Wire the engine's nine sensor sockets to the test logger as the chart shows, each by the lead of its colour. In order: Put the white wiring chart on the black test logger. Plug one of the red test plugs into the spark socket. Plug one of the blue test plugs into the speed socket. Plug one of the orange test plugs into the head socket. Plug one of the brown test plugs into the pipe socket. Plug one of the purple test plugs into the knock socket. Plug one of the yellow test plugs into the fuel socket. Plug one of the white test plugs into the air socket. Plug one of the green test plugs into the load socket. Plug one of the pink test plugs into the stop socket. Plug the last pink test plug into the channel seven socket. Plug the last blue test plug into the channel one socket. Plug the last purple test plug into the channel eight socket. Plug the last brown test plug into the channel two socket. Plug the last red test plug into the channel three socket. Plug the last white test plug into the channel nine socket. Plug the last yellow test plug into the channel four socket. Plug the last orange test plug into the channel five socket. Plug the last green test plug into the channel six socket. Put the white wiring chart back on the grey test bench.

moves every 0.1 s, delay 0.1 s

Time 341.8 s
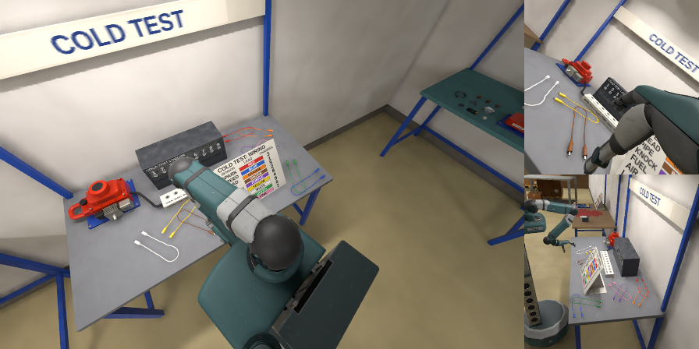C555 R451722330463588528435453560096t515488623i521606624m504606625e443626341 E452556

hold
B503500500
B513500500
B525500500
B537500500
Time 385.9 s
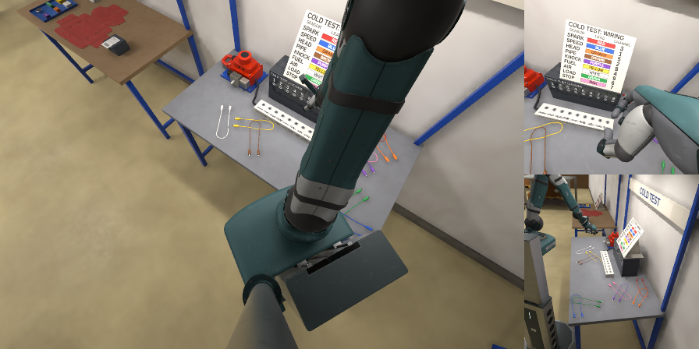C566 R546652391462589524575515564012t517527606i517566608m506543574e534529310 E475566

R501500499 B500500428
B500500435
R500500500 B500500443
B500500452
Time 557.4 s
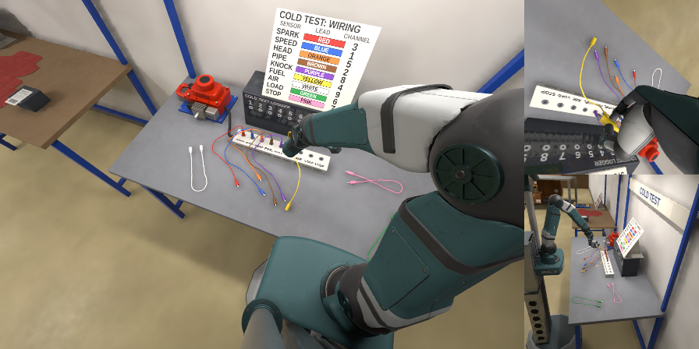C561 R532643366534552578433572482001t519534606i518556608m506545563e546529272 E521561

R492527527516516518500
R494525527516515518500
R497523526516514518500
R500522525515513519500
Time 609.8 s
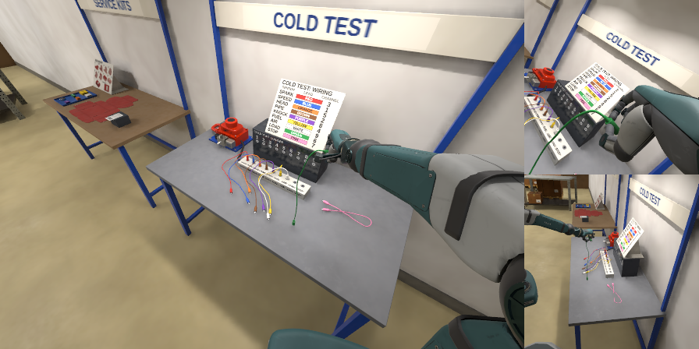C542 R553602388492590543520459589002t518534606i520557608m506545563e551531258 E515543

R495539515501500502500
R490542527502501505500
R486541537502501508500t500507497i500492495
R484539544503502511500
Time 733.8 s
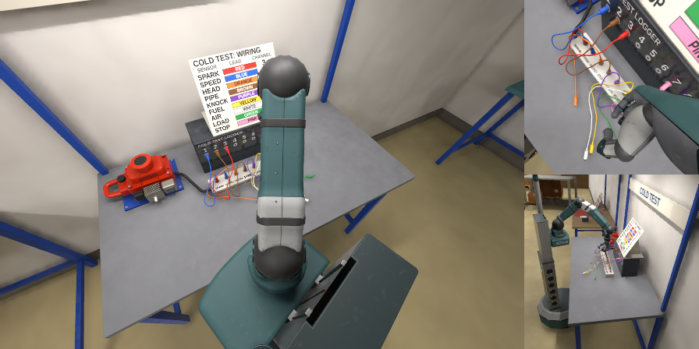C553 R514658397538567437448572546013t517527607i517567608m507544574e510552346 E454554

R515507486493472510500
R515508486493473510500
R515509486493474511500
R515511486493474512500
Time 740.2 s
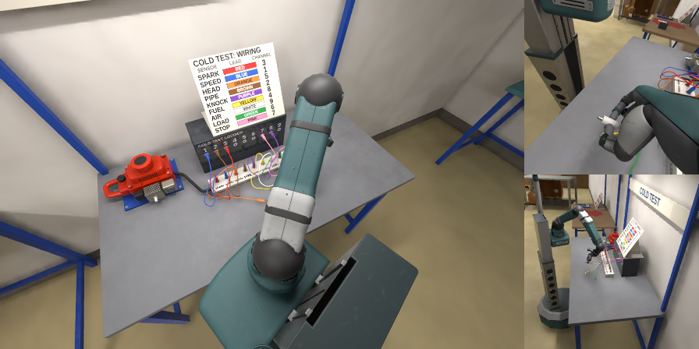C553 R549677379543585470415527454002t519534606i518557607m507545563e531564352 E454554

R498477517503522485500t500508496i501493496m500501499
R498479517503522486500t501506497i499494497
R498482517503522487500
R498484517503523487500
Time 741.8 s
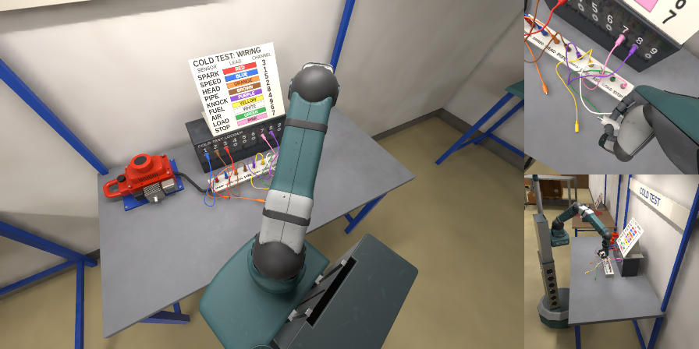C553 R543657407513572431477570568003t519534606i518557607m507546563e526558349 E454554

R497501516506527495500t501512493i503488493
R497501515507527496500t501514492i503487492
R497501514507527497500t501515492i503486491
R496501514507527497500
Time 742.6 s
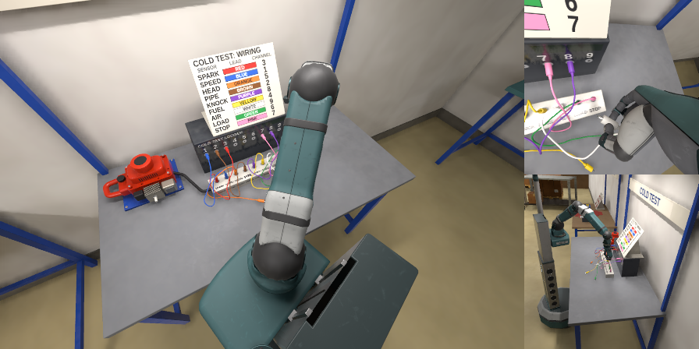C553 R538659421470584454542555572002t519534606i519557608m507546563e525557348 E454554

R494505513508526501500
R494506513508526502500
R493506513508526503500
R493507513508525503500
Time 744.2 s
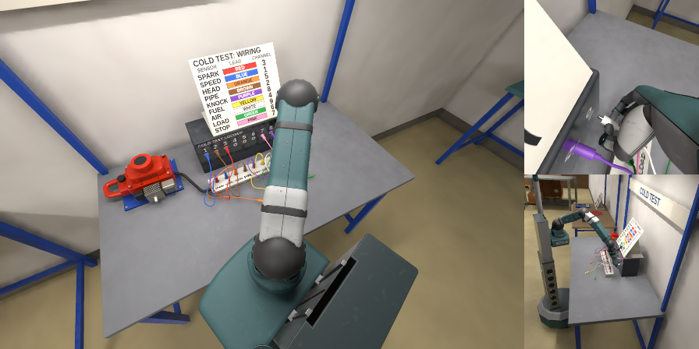C553 R525681448445582516582549530002t519534606i519557608m507546563e520570359 E454554

hold
Ri498492496
Ri500492496
hold
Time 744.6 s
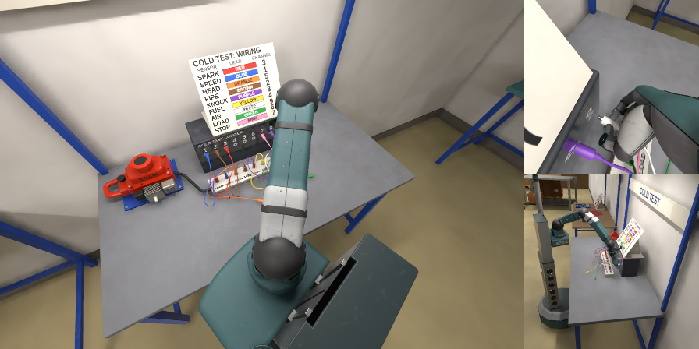C553 R525681448445582517582549530002t519534606i518557608m507546562e520570359 E454554

R499500502498498500500
R498499505496495499500
R497499507497495499500
R497500506
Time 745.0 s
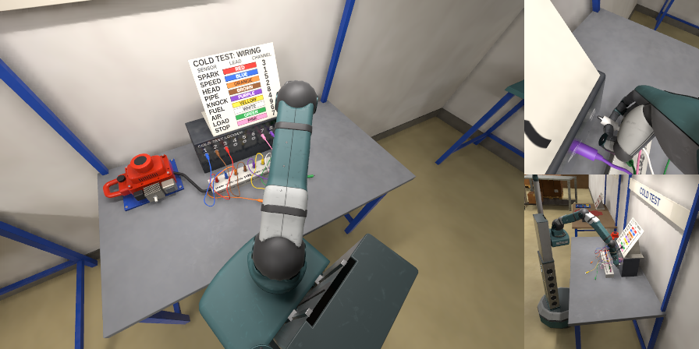C553 R524681449445582512581550532002t519534607i518557608m507546562e520572360 E454554

R498500504
R499500503
R499500502
Rt501508496m500500501
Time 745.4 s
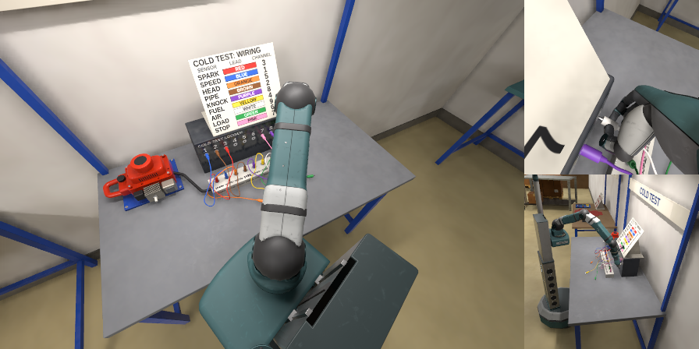C553 R523681451445583510580550533002t518534606i518557608m507546562e520574361 E454554

Rt502510495i502490494
R500500501t502512494i503489493
Rt502514493i503487492
R500499502t502516492i502485490
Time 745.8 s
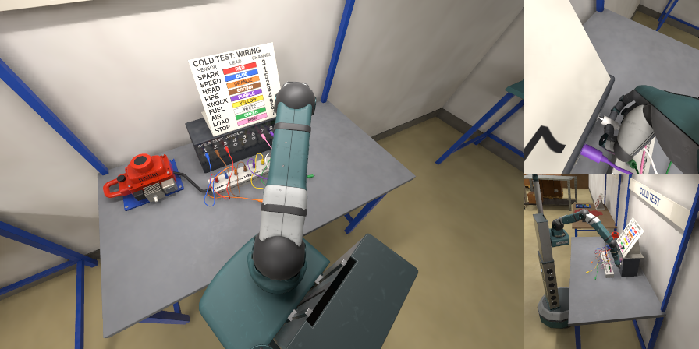C553 R523681451445583510580550533002t519534606i523557608m507546563e520574361 E454554

R499498502t502517491i498484489
R499498501
R499498502i503485490
R498497503500499500500
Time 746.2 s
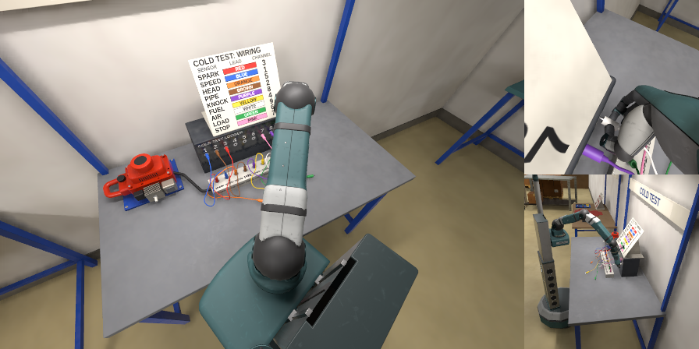C553 R523680451444583510580550533002t518535606i519557608m507546563e520574361 E454554

R498497504
R497497505
R497498506
R496498507
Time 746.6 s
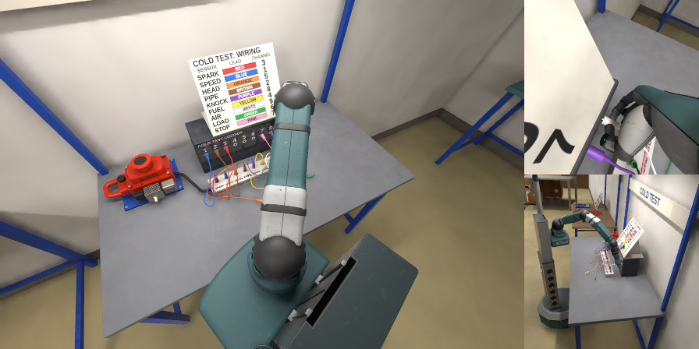C553 R522680452444583510580550533001t517535606i519557608m507546563e519574361 E454554

R496498507500499500500
R497498506
hold
hold
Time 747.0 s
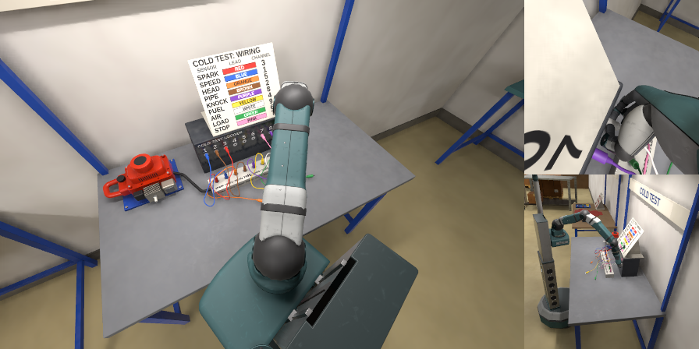C553 R522680453444583509580550533001t517535606i519557608m507546563e519575362 E454554

R499499502t503510495i502488494
R500499499501500500500t501502499i500497499
Rt499498500i499501500
R500498500t499496500i497503499
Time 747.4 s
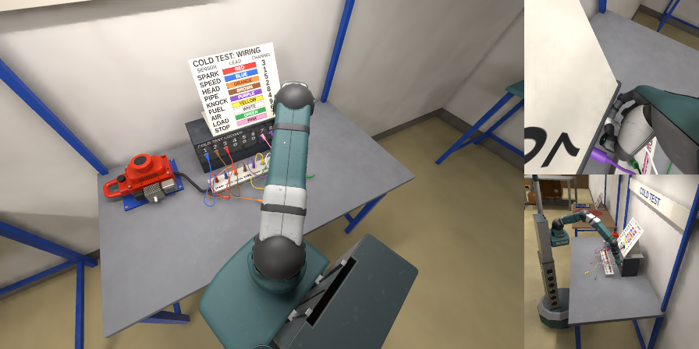C553 R522680453444582510580550533002t518535606i521558609m507546563e519575361 E454554

R505493496500501500500t499493500i499507499m500500501
R511485492500502500500t500492501i499508498m500499505
R515472490500502500500t500496500i498506499m500498507
R515463489499501500500i498502500m500498507
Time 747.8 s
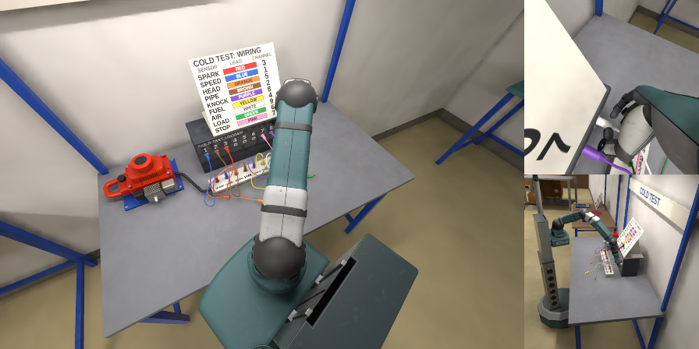C553 R525675451445583511581550532013t517528606i519566607m507545566e520571359 E454554

R513463487497493498500m499500506
R511470484494483496500m499500504
R507481484491476495500m500500503
R504491484491472495500
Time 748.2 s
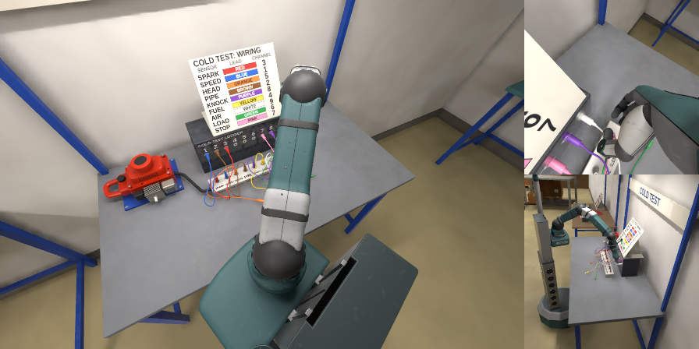C553 R531661444448585498577548541013t517528606i517567608m506544573e522562353 E454554

R503496484491470496500
R503496484491470497500
R503497485491471498500
R502498484492471499500
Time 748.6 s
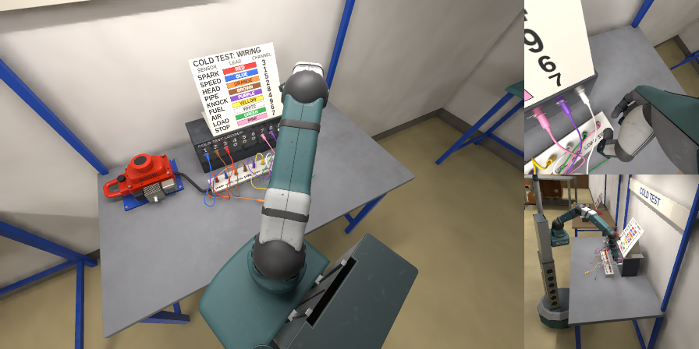C553 R533659436460586466557551564013t517528606i517567608m506543574e523563353 E454554

R501498484492470499500
R500498484492470500500
R500499483492470501500
R501499483492470502500
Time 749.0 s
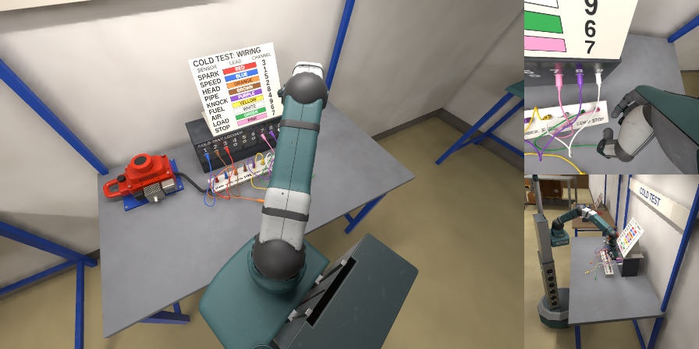C553 R534658428481580444525559576013t517528606i517567608m507543574e523564354 E454554

R501500483492470503500
R500500482493470504500
R499500481493469504500
R500500481493469505500
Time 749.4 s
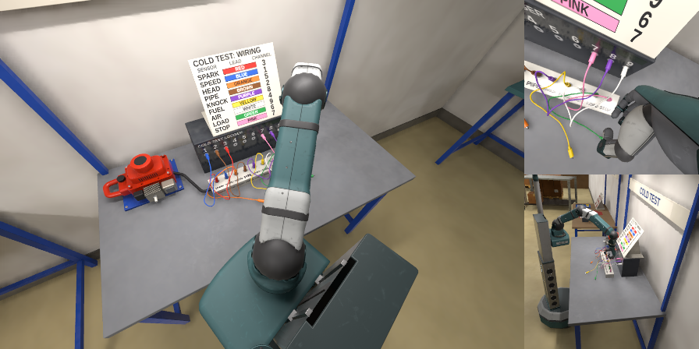C553 R535658420507574433488568573013t517528606i517567608m507543574e523565355 E454554

R500500481493470506500
R500500482493471507500
R499501481493471507500
R499502480494470508500
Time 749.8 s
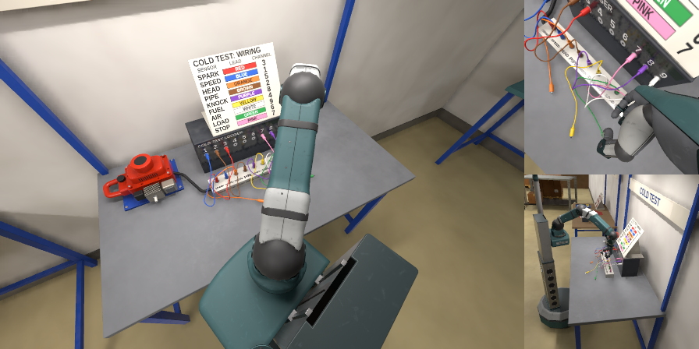C553 R536658412530569434453571552013t517528606i517567608m507543574e522564354 E454554

R500503480494470509500
R500505480493471510500
R500507480493472511500
R500509480494472511500
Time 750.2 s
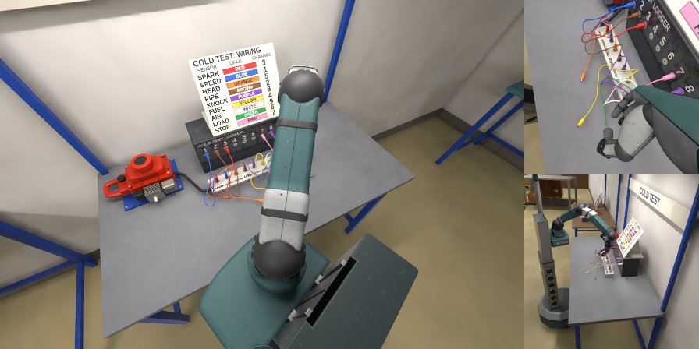C553 R537659404548569445427566519013t517528606i517567608m507543574e521562353 E454554

R500511480495472512500
R501512480495473513500
R501515480494474513500
R501517480494475514500
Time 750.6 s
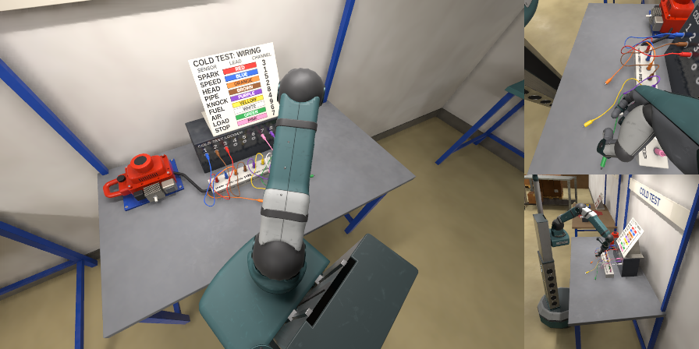C553 R537664397554574459417553486013t517528606i517567608m507543574e521561353 E454554

R501520480495475515500
R501523480495475516500
R501525481495476516500
R501527481495476517500
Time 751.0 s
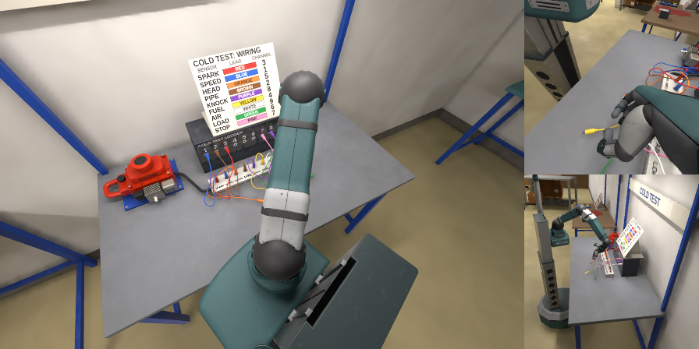C553 R537674388548584474420529447013t517528606i517567608m507543574e522563354 E454554

R501528480496477518500
R501530481496479518500
R501533485497483515500
R501534490498488511500
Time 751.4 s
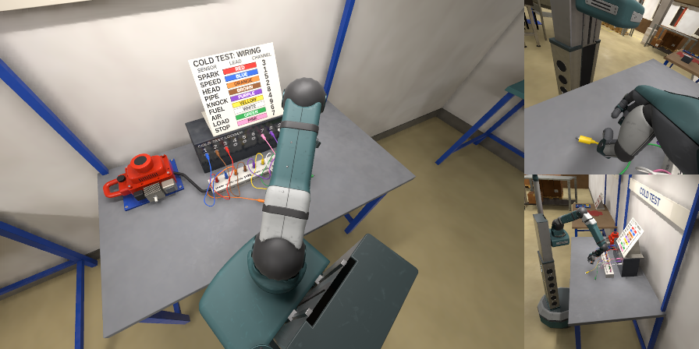C553 R537687380531593482437506423013t517528606i517567608m507543574e524569357 E454554

R500530494499494506500
R500523498500498502500
R500512500
hold
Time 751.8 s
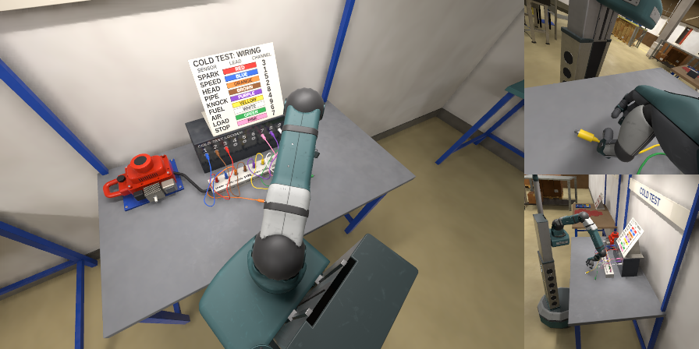C553 R537699378525595483443500418013t517528606i517567608m507543574e526577361 E454554

hold
hold
R506506500500502500500
R512513500500504500500
R515519500500504500500
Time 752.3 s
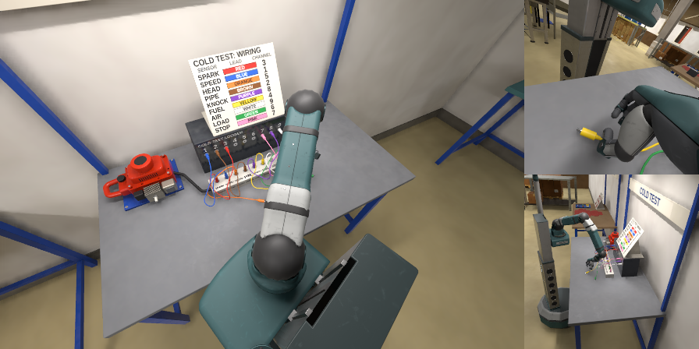C553 R539701378525595483442501419013t517528606i517567608m507543574e527579362 E454554

R513521500500504500500
R508521500
R503518500
R500510500
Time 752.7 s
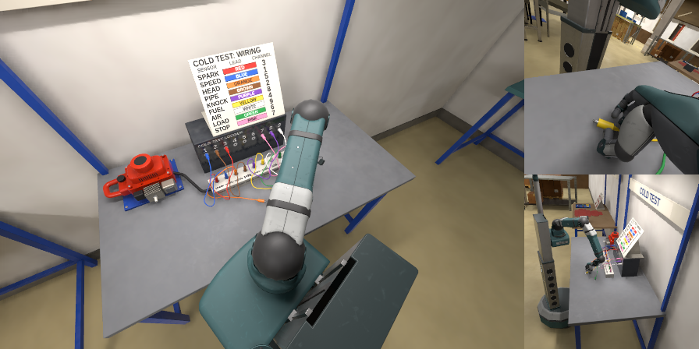C553 R544710378524595481438500422013t517528606i517567608m507543574e532587364 E454554

hold
hold
Rt501505500i501495500
hold
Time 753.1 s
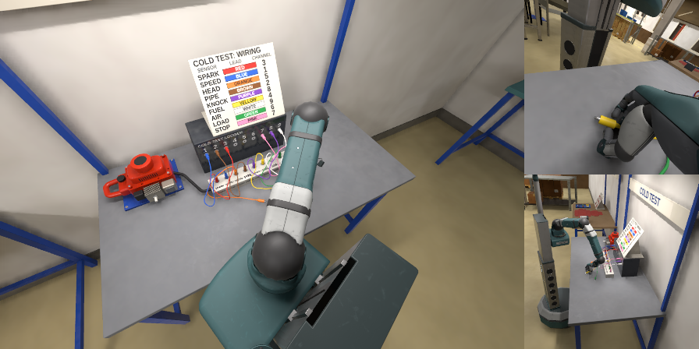C553 R543711378524595481438500422012t517528606i517567608m507543574e532589364 E454554

Ri500495500
Rt500502500i500495500
Ri501495500
Rt500501500i501495500
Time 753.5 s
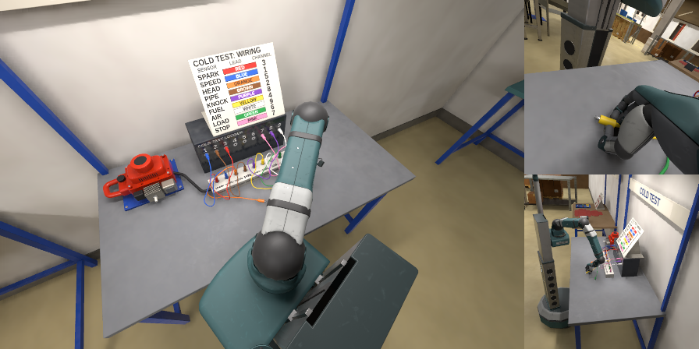C553 R543711378524595481438500421004t518533606i518560608m507543574e532589364 E454554

Rt500500499i500498499
Rt501507496i501493495m500500498
R500501500t501514493i502488492m500500497
Rt502515492i503487491m500500497
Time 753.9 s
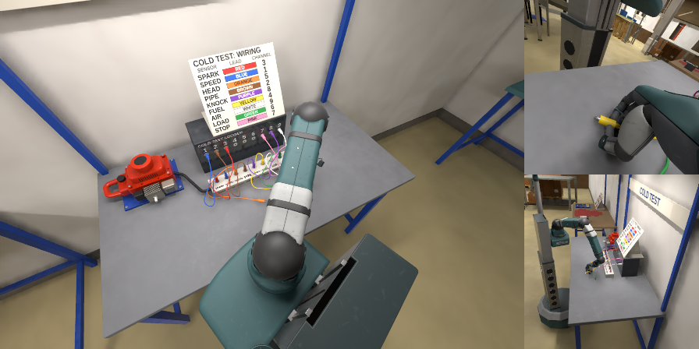C553 R543711378524595481438500421003t518533606i518558607m507543574e532589364 E454554

Rt502516492i503486492m500500497
Ri503486493m500500497
Rt501515492m500500497
R500499500m500500497
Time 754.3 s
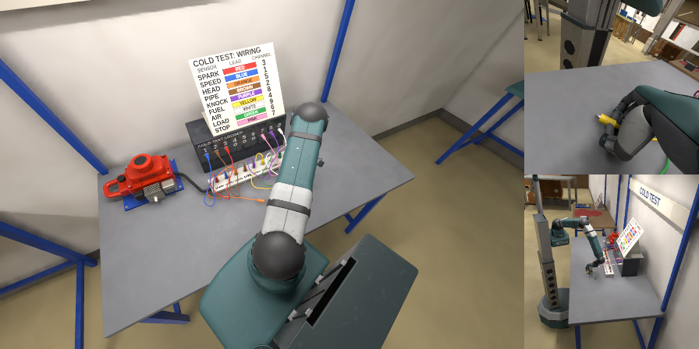C553 R543711378524595481438500421001t519535606i519557607m507544569e532589364 E454554

R500498500
R500496500m500500497
R500494500
R500491500m500500497
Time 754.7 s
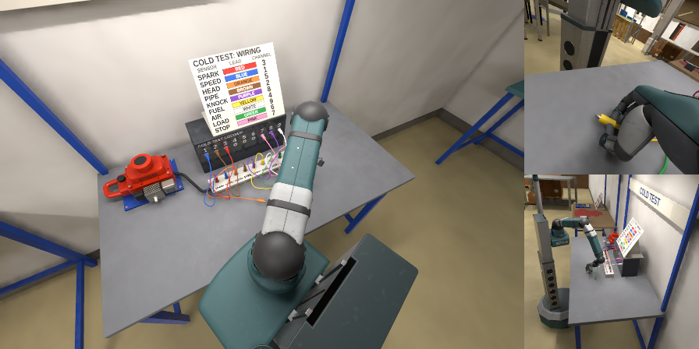C553 R543710378524595481438500421001t519535606i519557607m507544566e532588364 E454554

R501488500
R501487500
R500487500m500501499
R500492500
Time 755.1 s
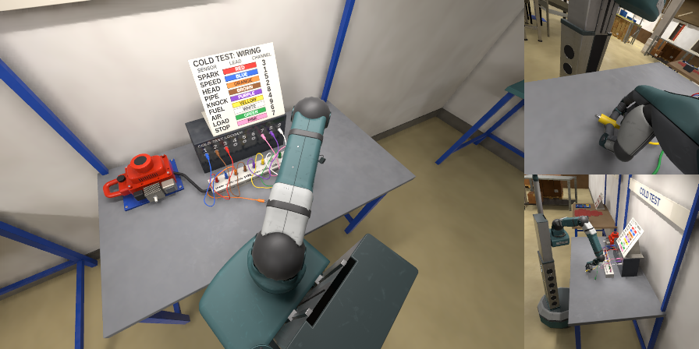C553 R544705378524595482438501422001t519535606i519557607m507544563e532584363 E454554

R500497500
hold
hold
R500491500
R499480500500501499500
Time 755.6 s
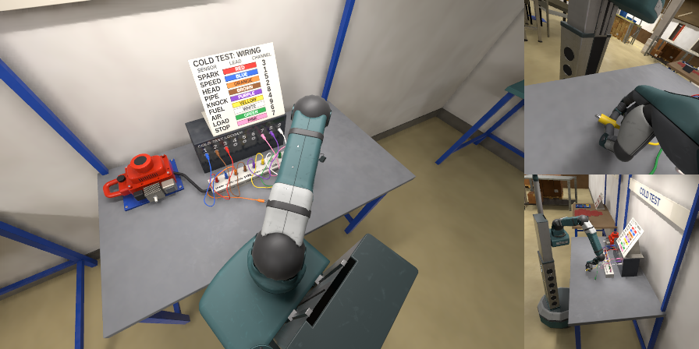C553 R544703378524595481438500422001t519535606i519557607m507545563e531583362 E454554

R497470501500503496500
R495465503501506493500
R491464507501511488500
R487465510502515484500
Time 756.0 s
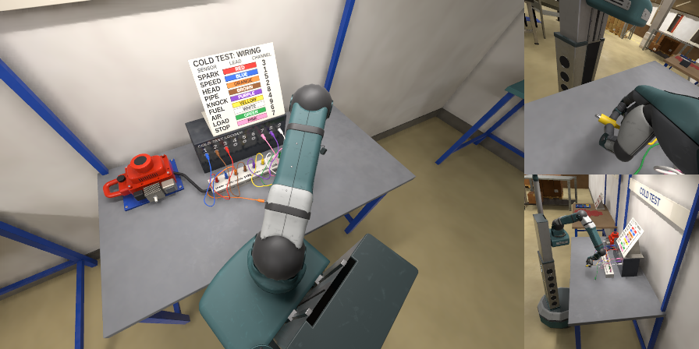C553 R542690379530593481433507426001t519535606i519557607m507545563e529573359 E454554

R485469512502518482500
R485472512503520482500
R487474512503520483500
R488476511504520484500
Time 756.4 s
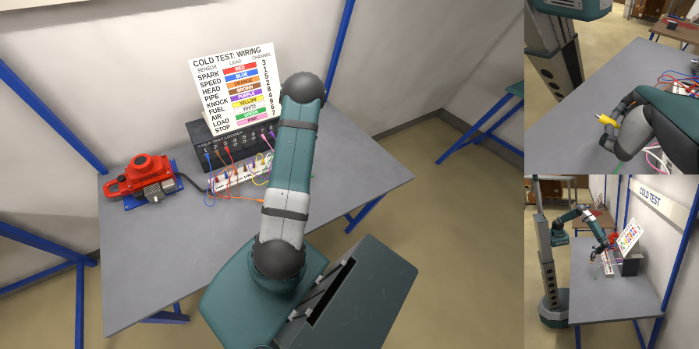C553 R536676384548584474420529447001t519535606i519557607m507545563e522564354 E454554

R488478511504521485500
R487479511504522485500
R487482511505522486500
R487484511506522487500
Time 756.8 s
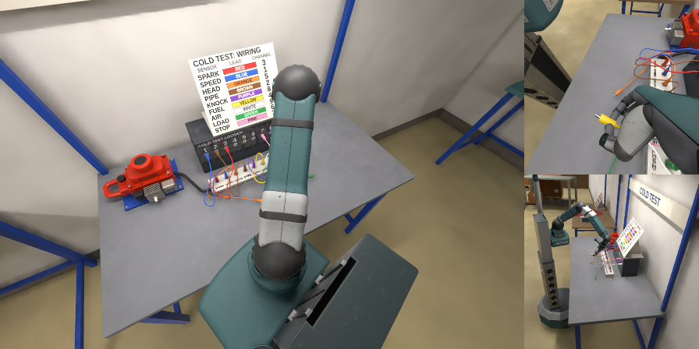C553 R531668387555575463417547471001t519535606i519557607m507545563e518559351 E454554

R487486510505523488500
R488488510505524488500
R488490510506525489500
R487491510506525490500
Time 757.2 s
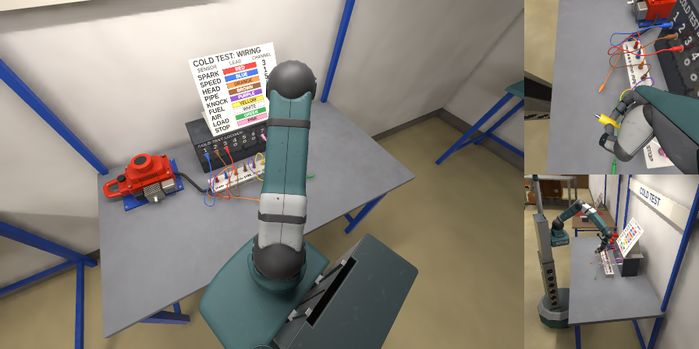C553 R524661392553567448425565508001t519535606i519557607m507545563e514556349 E454554

R487493509506525490500
R487495509507525491500
R487496509507526492500
R487497509507527492500
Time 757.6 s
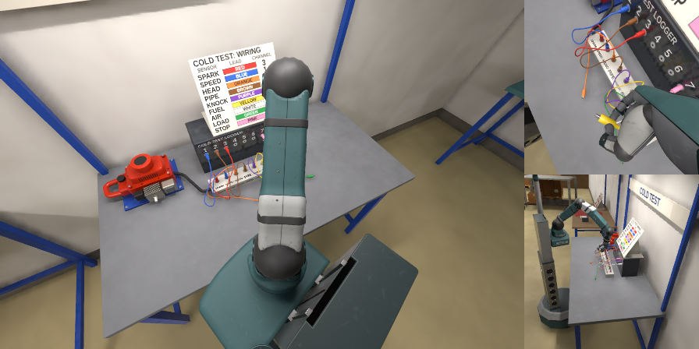C553 R519658395543566438441572536001t519535606i519557607m507545563e512553347 E454554

R487498508506527493500
R487499507506526494500
R486500507507526495500
R486500507507527495500
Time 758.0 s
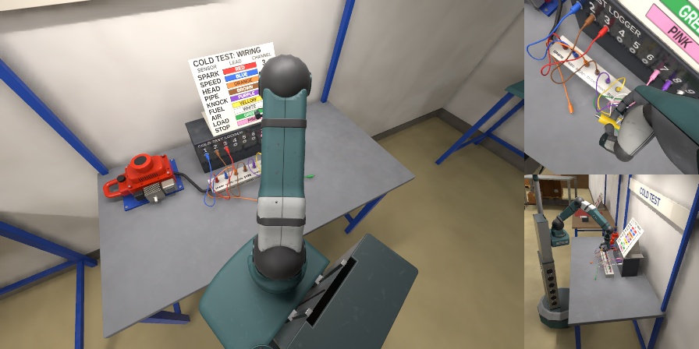C553 R511657399520569430472572563001t519535606i519557607m507545563e511551345 E454554

R486500506507527496500
R486501506507527497500
R486501506508527498500
R485502505507527499500
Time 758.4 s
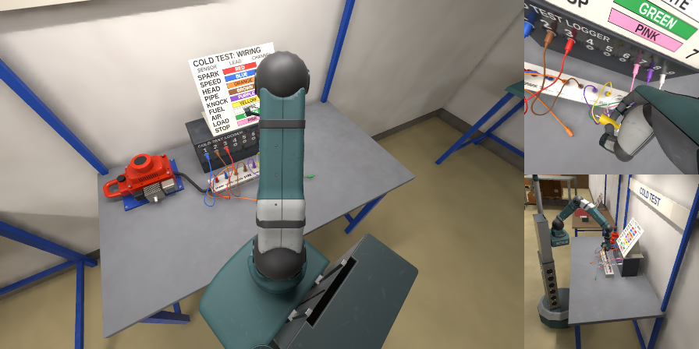C553 R504658402497576435505566575001t519535606i519557607m507545563e509549342 E454554

R485502504507527499500
R485502504507527500500
R484503503507527501500
R483504502507526502500
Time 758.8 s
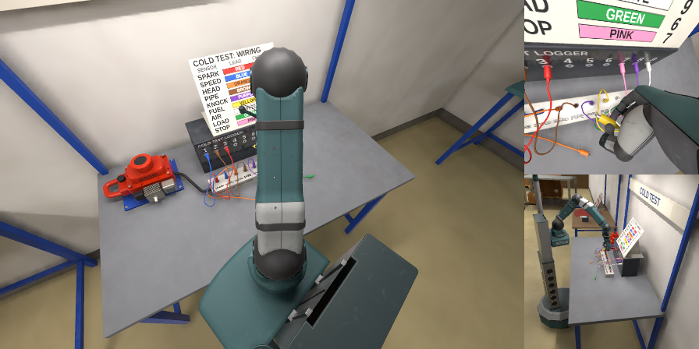C553 R496659404473582449535558574001t518535606i519557607m507545563e507546339 E454554

R483506502507526503500
R483506502507525504500
R483506501507525504500
R482507501507526506500
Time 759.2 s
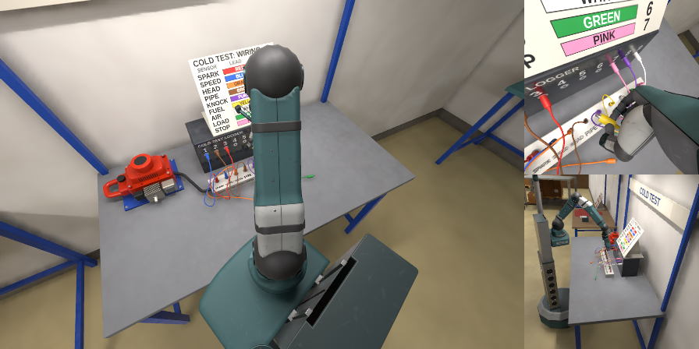C553 R488662406454584472559553561001t518535606i519557607m507545563e505544335 E454554

R481508501506526507500
R480511503506526507500
R480519507506522507500
R481527511505517507500
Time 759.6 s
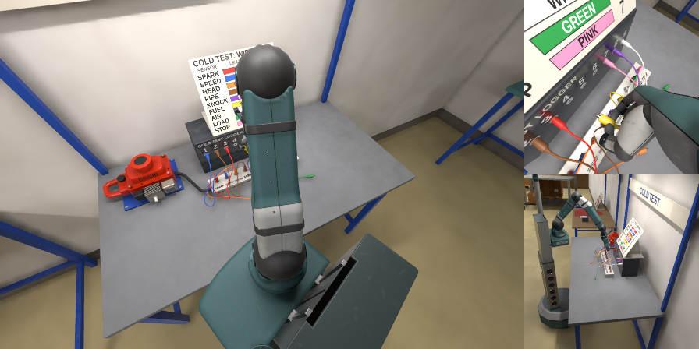C553 R480666408440580499573555540001t518535606i519557607m507545563e501543334 E454554

R483532516502510504500
R487531520
R490523520500499500500
R493513517
